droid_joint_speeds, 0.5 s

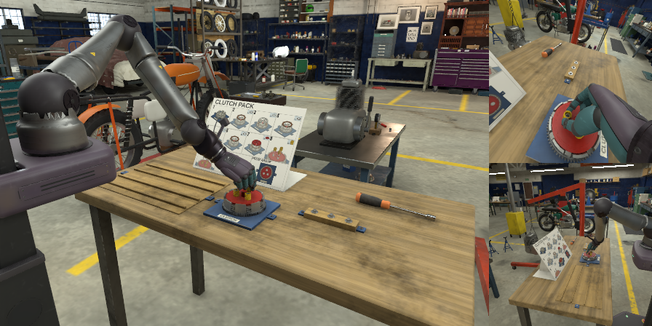R joints -26 67 -46 118 -6 -17 111, 504 -191 66, 43 4 -90, 10 -99 1, 6, tips 16 32 125, 15 60 126, 7 45 63, -10 43 55, -22 42 51. Torso joints 797. Base. Camera -244 -780 489, 73 59 -34, 63 -78 0

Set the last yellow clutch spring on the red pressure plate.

[0.00, 0.02, 0.01, 0.00, 0.01, -0.01, 0.00, 1.00, -0.002, 0.000, -0.001, 0.000, 0.000, 0.000, 0.000, 0.000, 0.000, 0.000, 0.000, 0.000, 0.000, 0.000, 0.000, 0.000, 0.000, 0.000, 0.000]
